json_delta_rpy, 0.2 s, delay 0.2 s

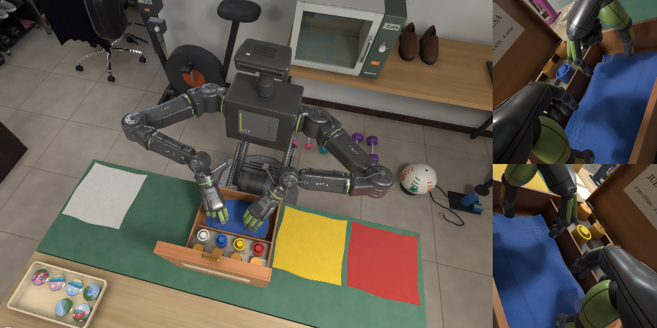R 438 -45 815, 9 8 -99, 74 66 12, 62, tips 15 8 125, 23 85 126, 7 85 125, -10 40 66, -22 39 59. L 418 88 818, 11 -7 -99, -82 56 -13, 62, tips 15 -8 125, 21 -85 126, 4 -85 125, -13 -86 122, -28 -88 109. Base. Camera 844 170 1864, -52 -15 -84, -29 96 1

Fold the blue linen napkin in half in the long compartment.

{"right": {"position": {"x": -0.8, "y": -0.2, "z": -10.4}}, "left": {"position": {"x": -1.1, "y": -0.4, "z": -9.3}}}
